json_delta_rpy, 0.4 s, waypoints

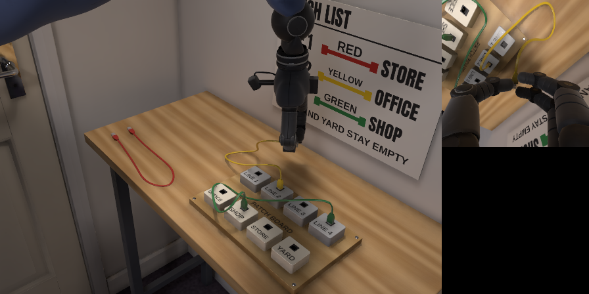R 575 -798 111, 2 -9 -100, 100 -5 3, 4, tips 0 -14 159, 15 13 160, -15 11 161. Base. Camera -202 -790 605, 82 15 -55, 19 -98 1

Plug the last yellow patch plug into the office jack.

{"arm": {"position": {"x": -3.4, "y": 62.3, "z": 3.7}, "rotation": {"roll": 3.0, "pitch": 0.6, "yaw": 27.7}, "grip": 0.00, "thumb": {"thumb_x": 0.0, "thumb_y": 6.0, "thumb_z": -3.2}, "index": {"index_x": 0.0, "index_y": -4.9, "index_z": -2.9}, "middle": {"middle_x": 0.0, "middle_y": -4.9, "middle_z": -2.3}}}
